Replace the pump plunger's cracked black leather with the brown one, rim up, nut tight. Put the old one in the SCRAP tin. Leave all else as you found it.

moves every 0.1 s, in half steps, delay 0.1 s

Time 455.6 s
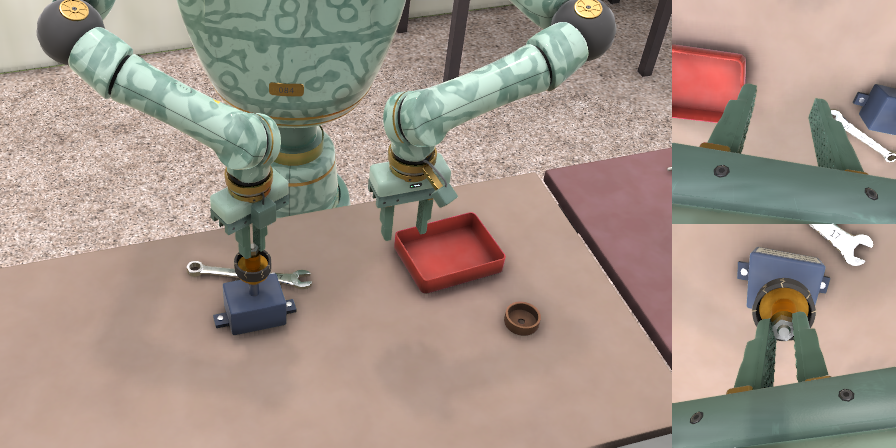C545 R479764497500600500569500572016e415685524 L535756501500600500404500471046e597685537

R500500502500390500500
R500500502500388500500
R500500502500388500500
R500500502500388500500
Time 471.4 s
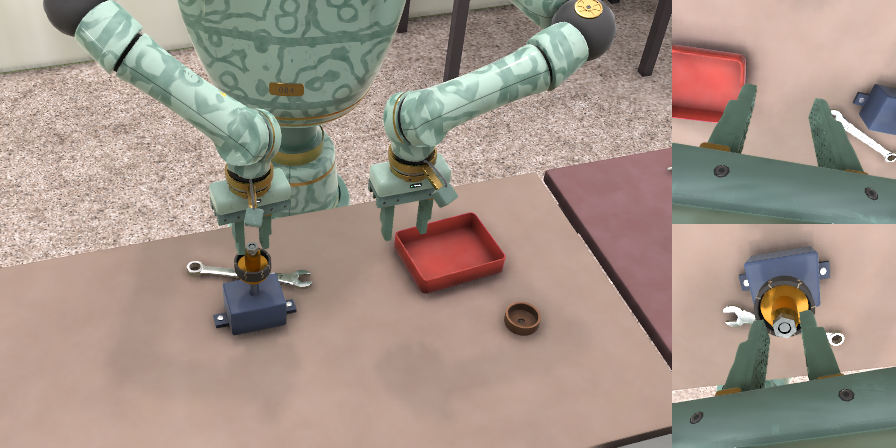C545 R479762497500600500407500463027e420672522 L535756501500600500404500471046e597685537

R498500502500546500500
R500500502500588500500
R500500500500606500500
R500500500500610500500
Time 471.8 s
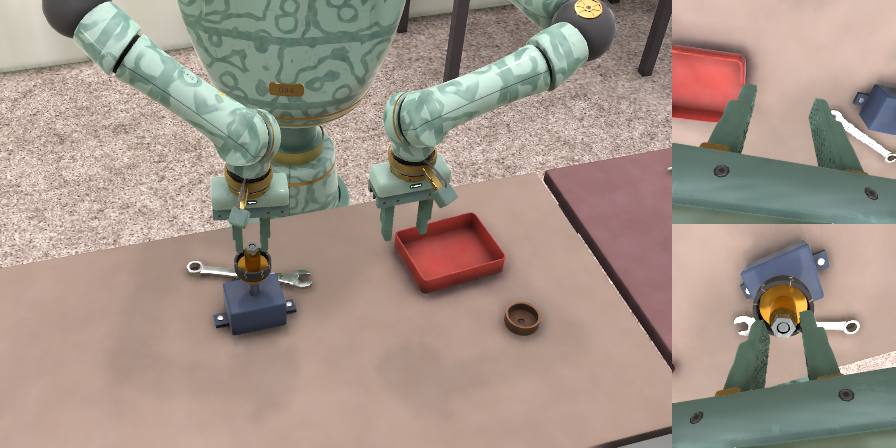C545 R479762497500600500400500495027e419673523 L535756501500600500404500471046e597685537

R500500500500612500500
R500500502500612500500
R500500502500614500500
R500500502500612500500
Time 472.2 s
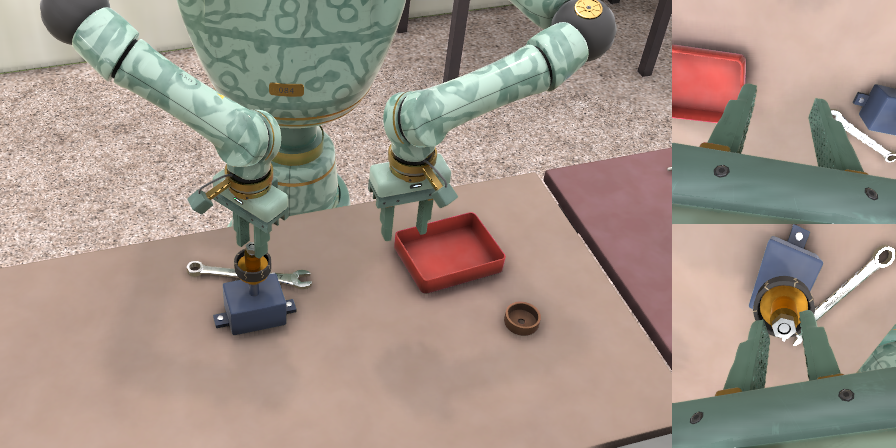C545 R479762497500600500429500570027e418675523 L535756501500600500404500471046e597685537

R500498500500612500500
R500500500500610500500
R500500500498612500500
R500500500498612500500e490524504
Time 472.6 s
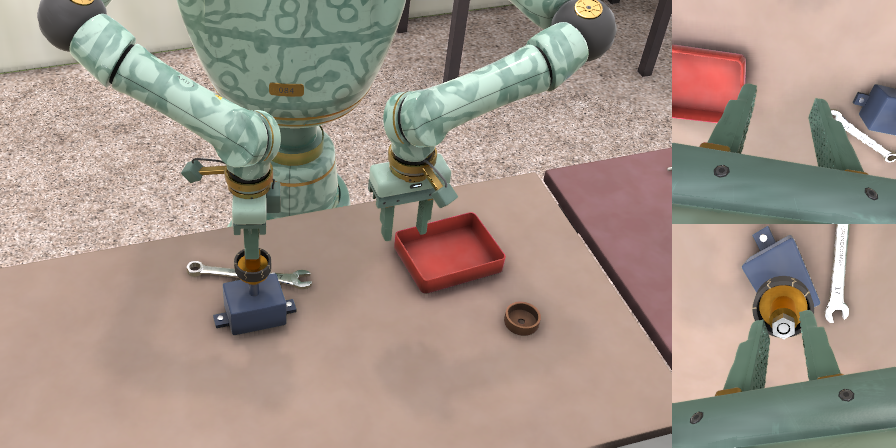C545 R479763497500600501504499600027e417679523 L535756501500600500404500471046e597685537

R500500502500612500500
R500500502500612500500
R500500500500614500500
R500500500500612500500
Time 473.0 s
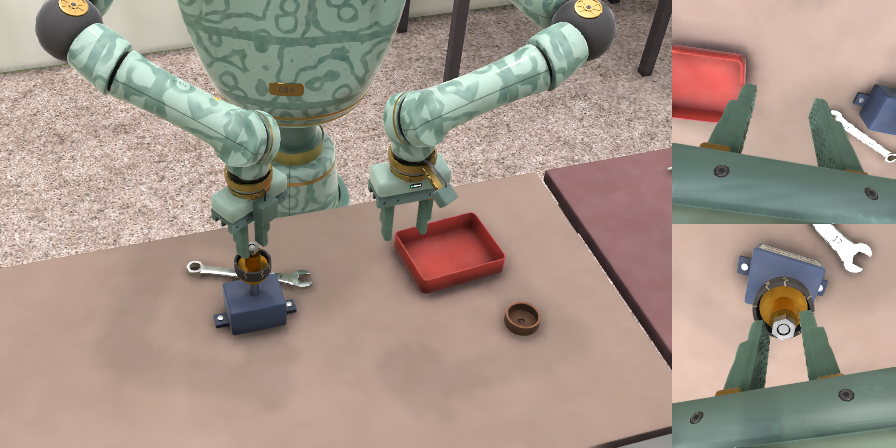C545 R479763497500600500577500564027e415683524 L535756501500600500404500471046e597685537

R500500500500610500500
R500500502500610500500
R500500500500612500500
R500500502500612502500
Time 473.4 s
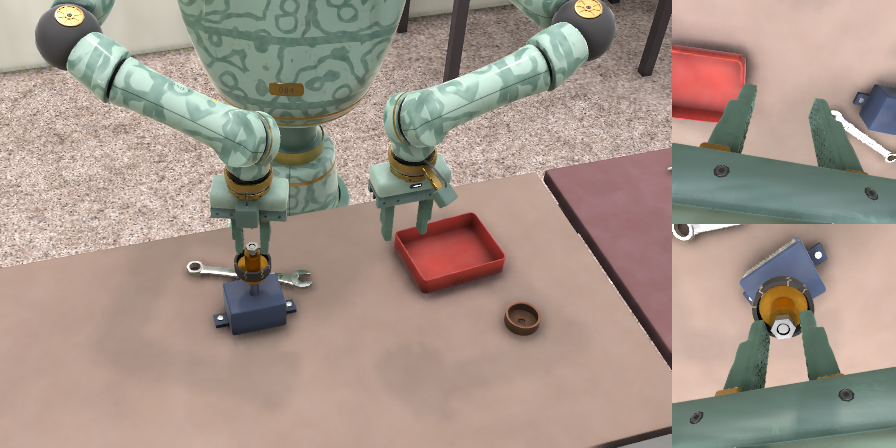C545 R479763497501600500599499486027e414688525 L535756501500600500404500471046e597685537

R500500500500612502500
R500500500500612500500
R500500500498612500500
R500498502498608500500
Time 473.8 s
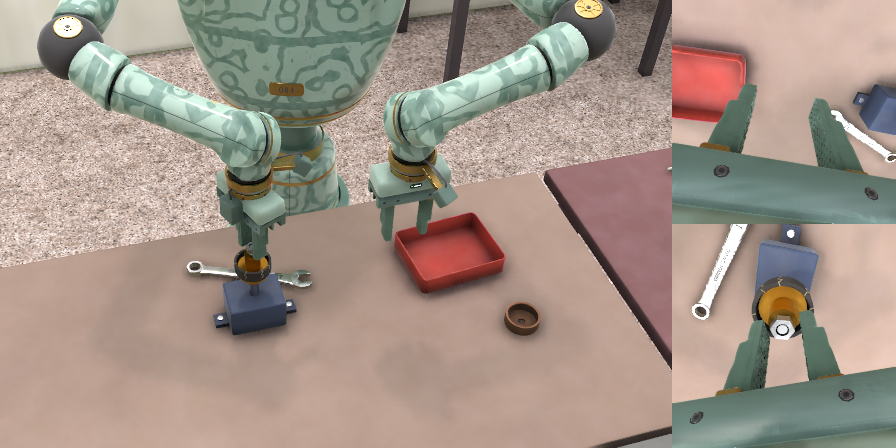C545 R479763497500600500556500417027e413693526 L535756501500600500404500471046e597685537

R500500502500592500500
R500500500500570500500
R500500500500540500500
hold
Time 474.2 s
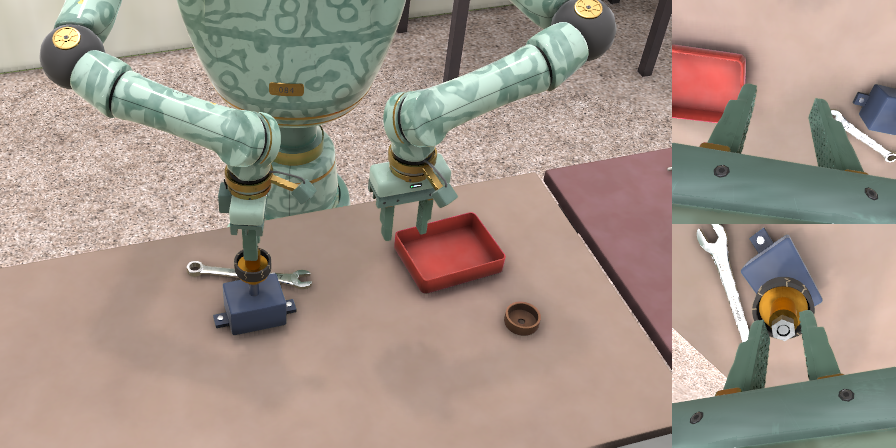C545 R479763497500600500492500400027e413698528 L535756501500600500404500471046e597685537

hold
R500498500500498500473
hold
hold
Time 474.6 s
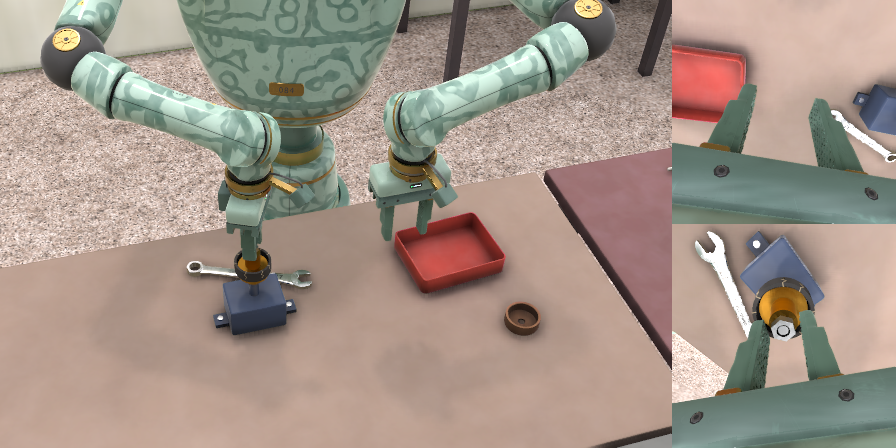C545 R479763497500600500486500401027e413698528 L535756501500600500404500471046e597685537

hold
R498500500498492500500
R500500500498454500500
R500498500500414500500
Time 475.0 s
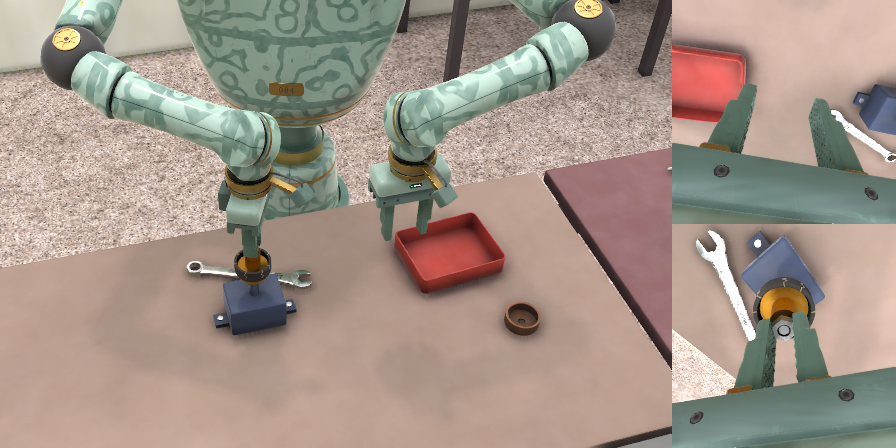C545 R479763497500600500488500401016e413698528 L535756501500600500404500471046e597685537

R500498500500392500500
R500498500500388500500
R500498500500388500500
R500498500500388500500
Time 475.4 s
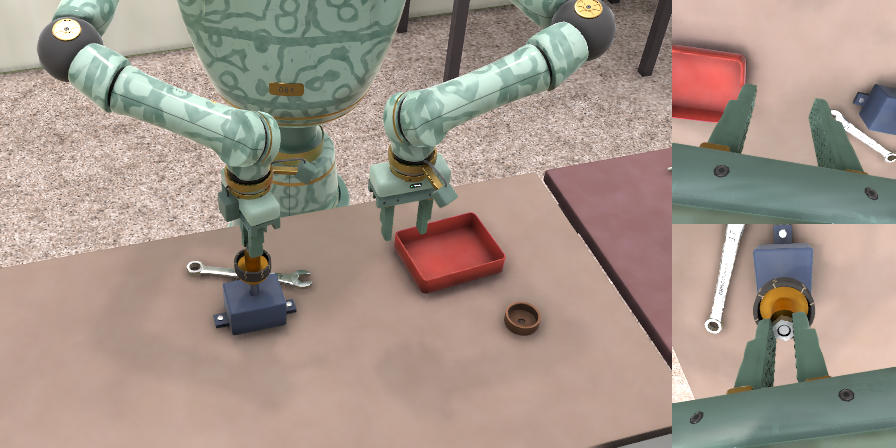C545 R479763497500600500557500418016e413693526 L535756501500600500404500471046e597685537

R500498500500388500500
R500498500500388500500
R500498500500390500500
R500498500500390500500
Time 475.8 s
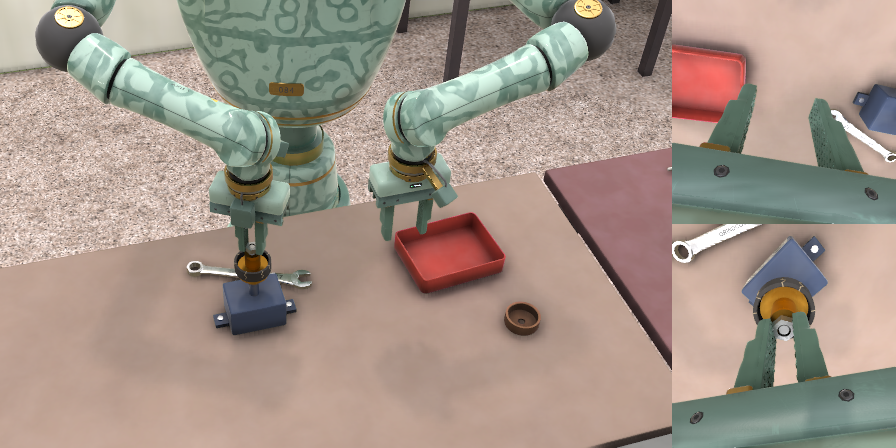C545 R479763497500600500599500487016e414688525 L535756501500600500404500471046e597685537

R500498500500388500500
R500496500500386500500
R500496500500388500500
R500496500500390500500
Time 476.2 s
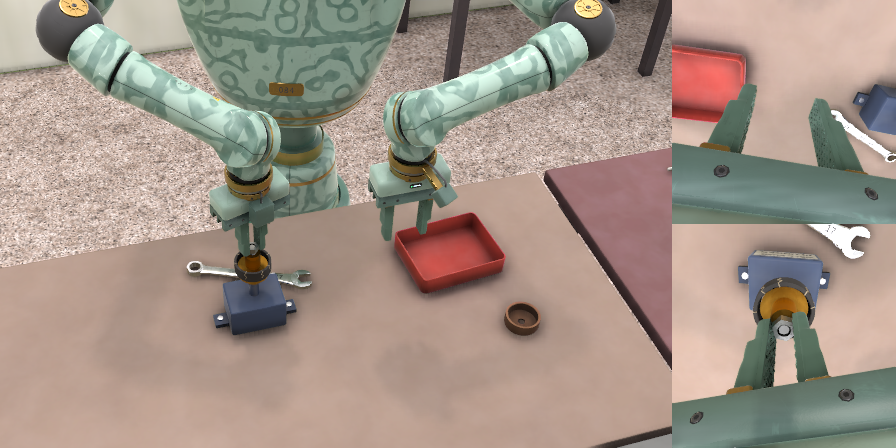C545 R479763497500600501576500565016e415683524 L535756501500600500404500471046e597685537

R500496500500388500500
R500496500500388498500
R500496502500386498500
R500496502500388500500
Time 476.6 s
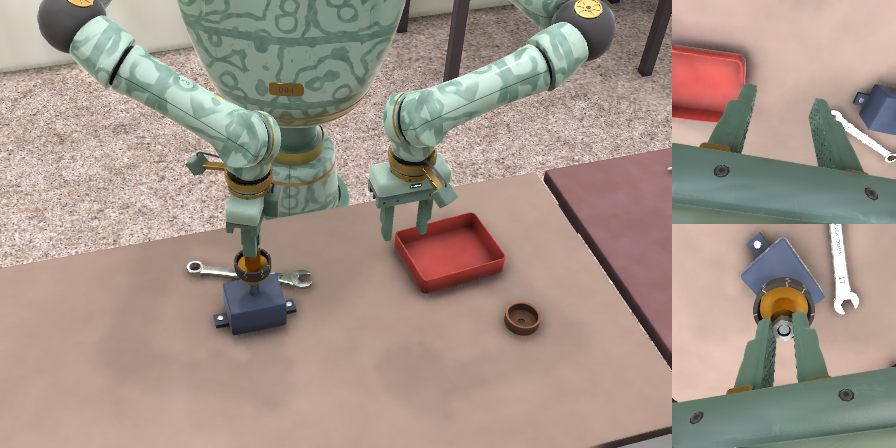C545 R478763497500600500504500600016e417679523 L535756501500600500404500471046e597685537

R500496502500390500500
R500496502500390500500
R500496502500388500500
R500498502500388500500
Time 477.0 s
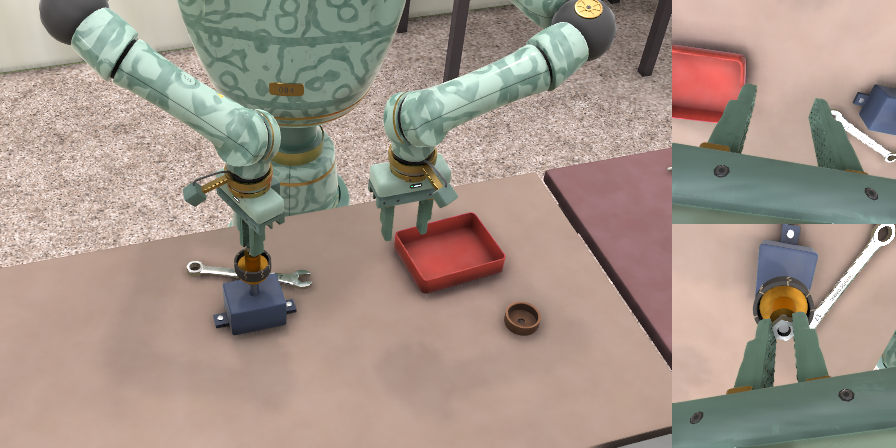C545 R479762497500600500429500570016e418675523 L535756501500600500404500471046e597685537

R500498502500388500500
R500498502500392500500
R500498502502408500500
R500500500502428500500
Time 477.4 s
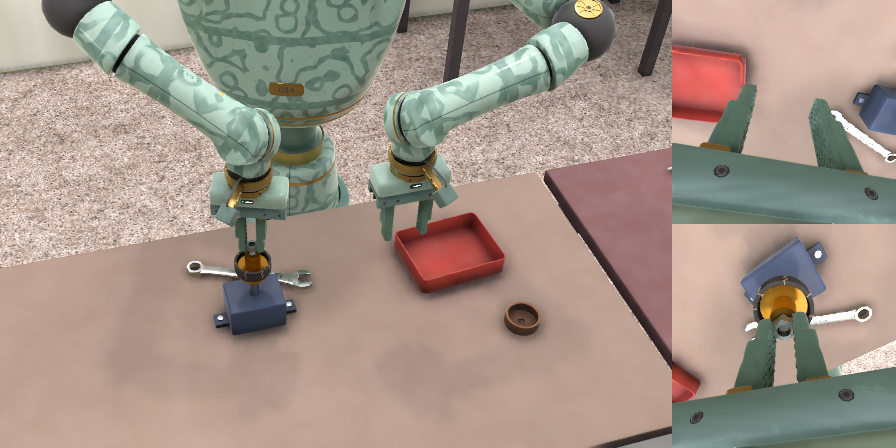C545 R479762497500600499400500496016e420672523 L535756501500600500404500471046e597685537

R500500502500460500500
hold
R500498502500498500500
hold
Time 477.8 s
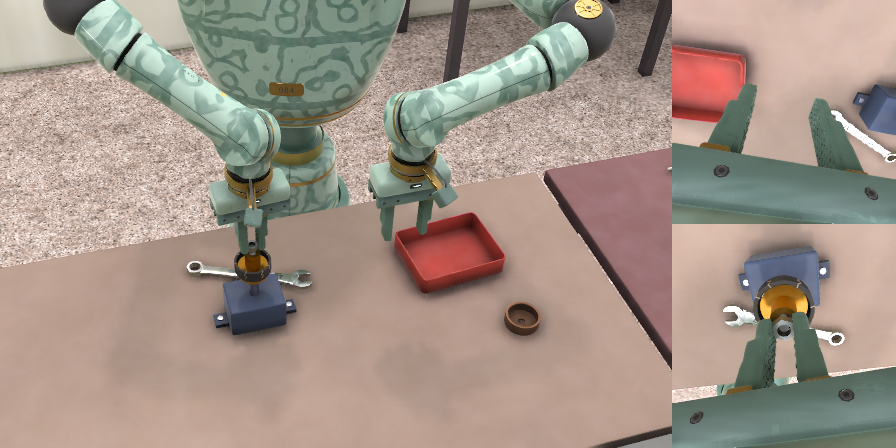C545 R479762497500600500407500463016e420671522 L535756501500600500404500471046e597685537

hold
R500486502
R496474502500502500500 L496500502
R482462504500508500500 L476498500
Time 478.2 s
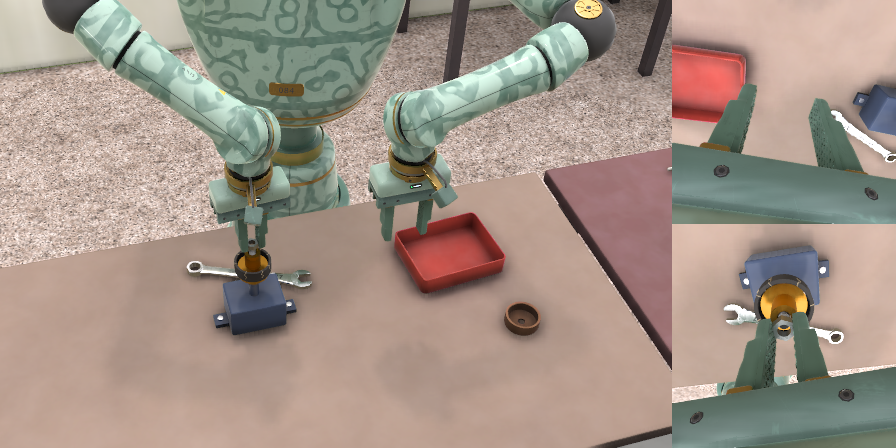C545 R479760497500600500407500463016e420671522 L535756501500600500404500471046e597685537

R460458508500512500500 L452498498
R426472512500512500500 L424498494
R400490516500510500500 L402500492
R392496518500508500500e402492532 L394498494
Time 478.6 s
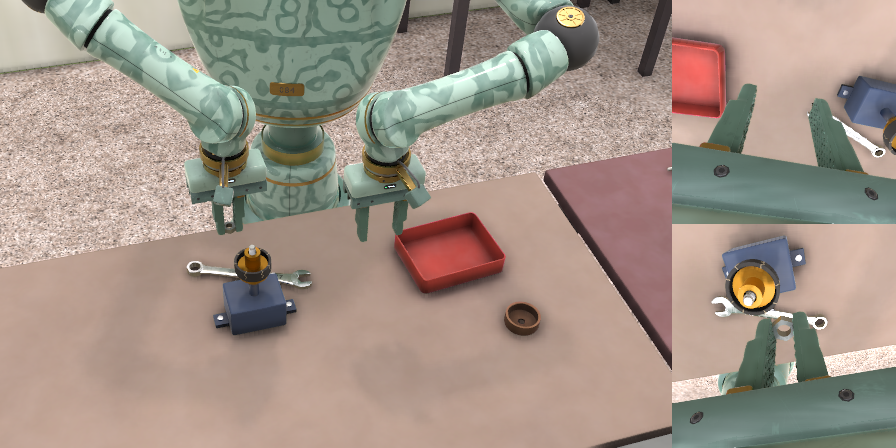C545 R470754498500600500405500469016e411664524 L525756500500600500404500471046e589686532

R392498520502508500500e406494538 L394498494e410516464
R392498520502508500500 L396498494
R392498520500508502500 L394500494
R392498520500508502500 L394498492
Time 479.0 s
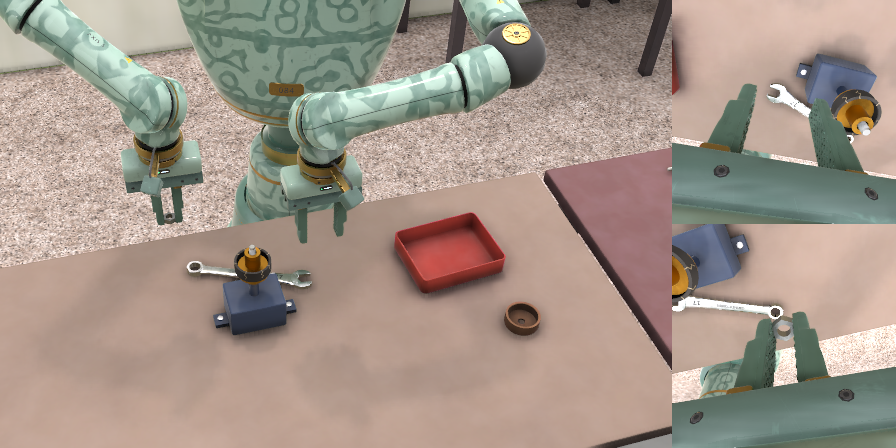C545 R443753502501600500403501476016e390663532 L500756499500600500404500470046e570688524

R398498518502508500500 L400498494
R418498516502506500500 L422498496
R444498510500504502500 L448500496
R472500506e480506518 L476500498
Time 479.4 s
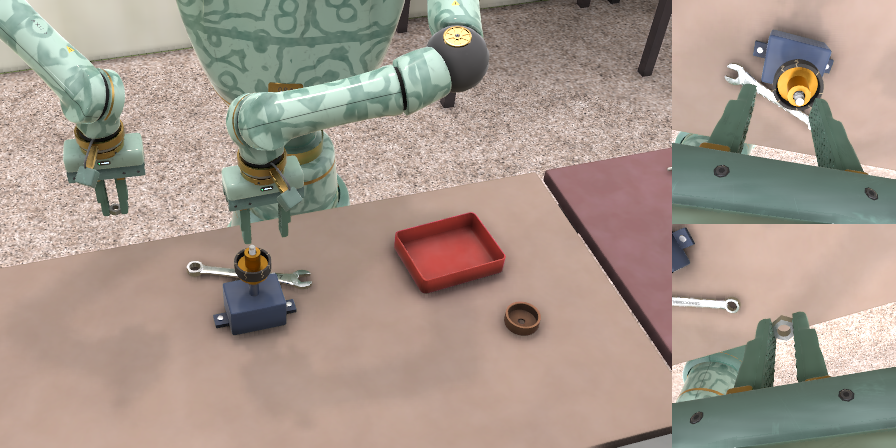C545 R423753506501600500402501481016e375661544 L480756497500600500404500471046e550689521

hold
R500498500 L500500500
hold
hold
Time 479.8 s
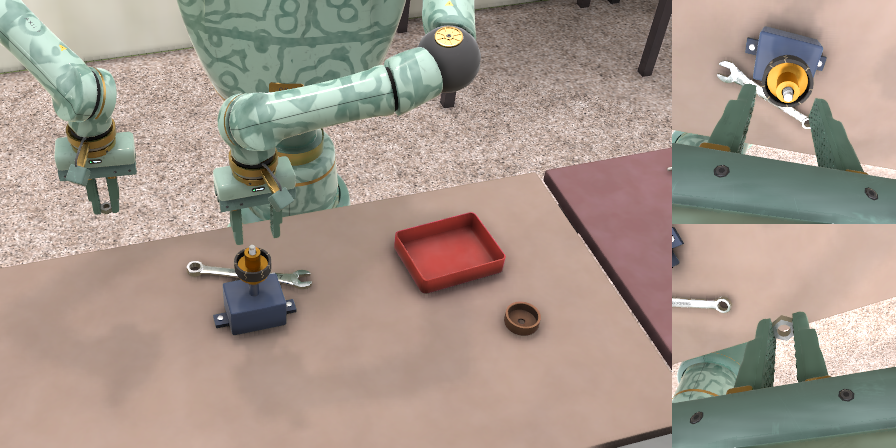C545 R421753506500600500402500481016e372662546 L478756497500600500404500470046e547689521

hold
L496518504500498500494
L490540508
L490548510e488538510
L494546508
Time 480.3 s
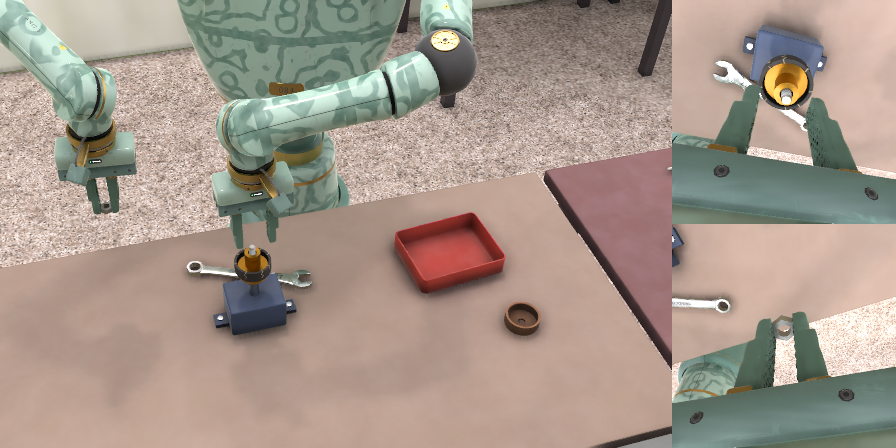C545 R421753506500600500402500481016e372662546 L477761498500600500405500470040e545691521

L496540506
L498532502
L500518500
hold
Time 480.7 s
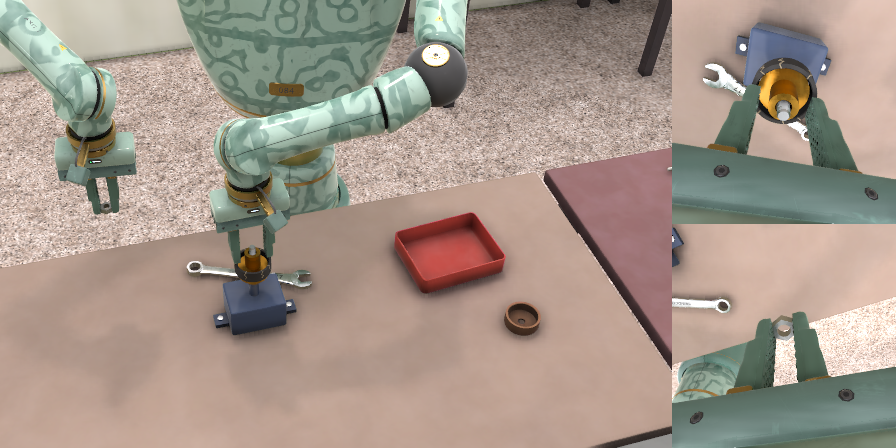C545 R421753506500600500402500481016e372662546 L476769499500600500405500470040e543697523

hold
L502498500500500500460
hold
hold
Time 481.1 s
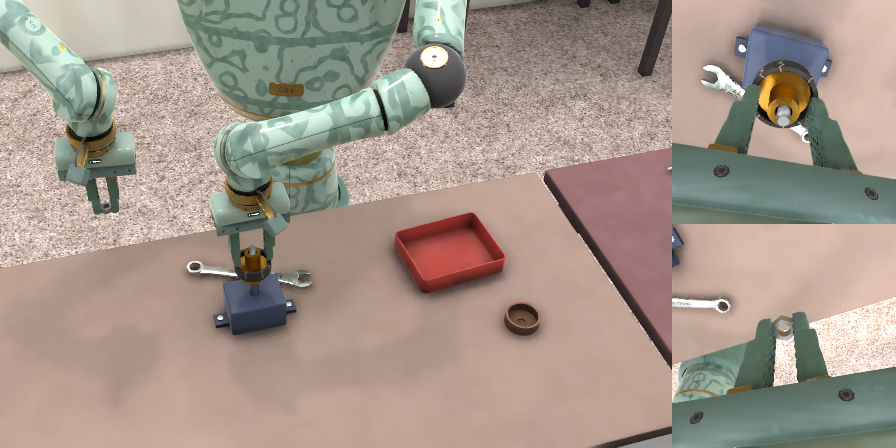C545 R421753506500600500402500481016e372662546 L476770499500600500405500470035e543698523

hold
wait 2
L500480502
L500460502
L500446502
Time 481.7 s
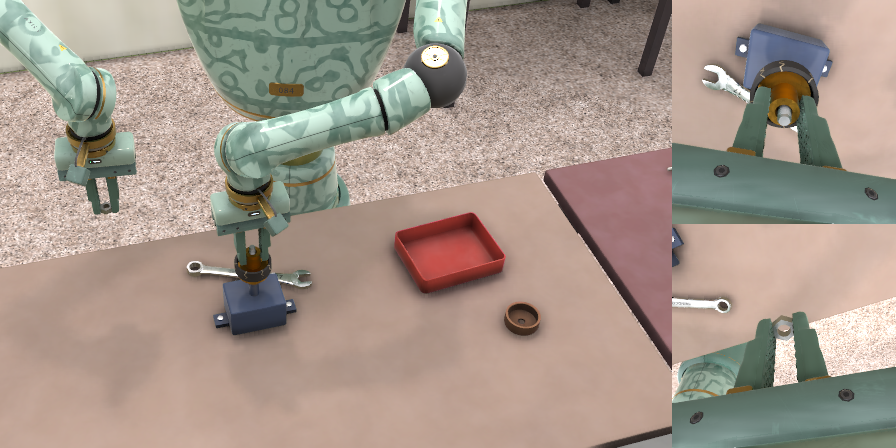C545 R421753506500600500402500481016e372662546 L476769499500600500405500470024e544697523

L500442502
L508436502
L524440502
L560466500
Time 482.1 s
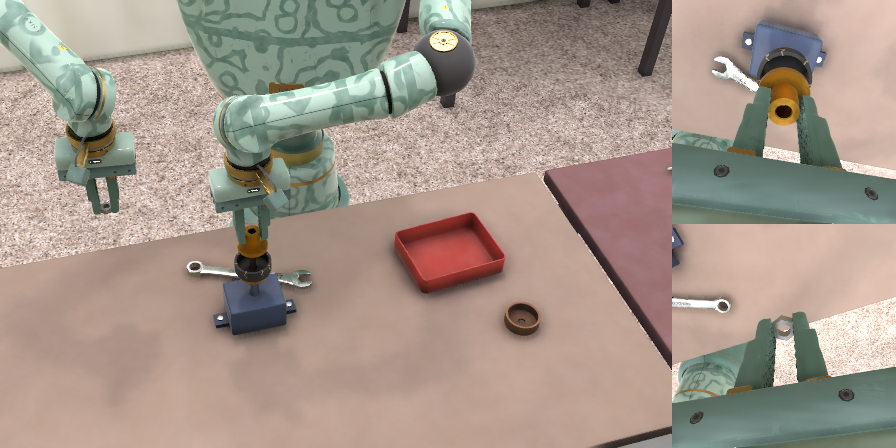C545 R421753506500600500402500481016e372662546 L477757499500600500405500470024e546689521

L590494500e584498504
L604512500e596510514
L604520502
L600524500
